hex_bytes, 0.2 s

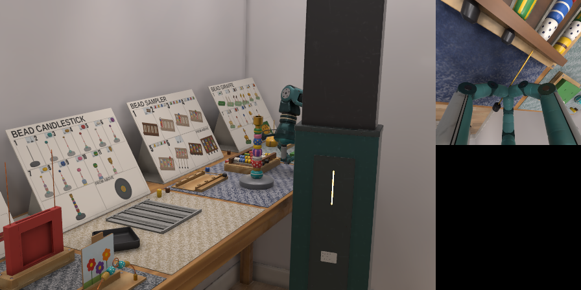R 269 523 2003, 15 95 29, 46 -32 83, 0, tips 0 -9 137, 6 4 137, -7 4 137. Base. Camera 560, 0 23 97, 100 -1 0

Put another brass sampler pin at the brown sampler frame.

8327FC800800800800FFF800800800800800800800800800800800800
